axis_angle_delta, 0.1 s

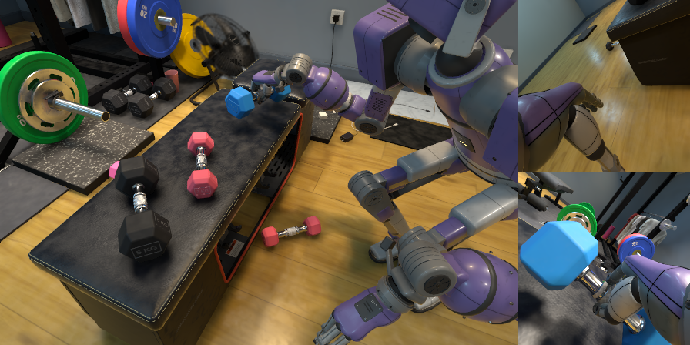R 374 -571 490, 9 -30 -95, 50 -81 30, 1, tips 19 36 123, 22 56 125, 3 49 124, -12 57 121. L 480 209 390, 0 0 -100, -100 0 0, 96, tips 15 12 123, 21 -106 124, 4 -106 125, -13 -107 122. Camera 737 395 1052, -27 -70 -66, -94 35 0

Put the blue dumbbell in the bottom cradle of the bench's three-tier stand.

right position: -3.7 -1.3 1.3; rotation: -0.43 -0.39 0.82 10.2; gripper: 0.0; thumb: 0.0 3.0 -1.4; index: -0.2 -1.8 -0.8; middle: 0.1 -0.7 -0.4; ring: 0.0 -0.3 -0.1
left position: -0.1 0.1 0.0; rotation: -0.72 -0.69 0.05 0.1
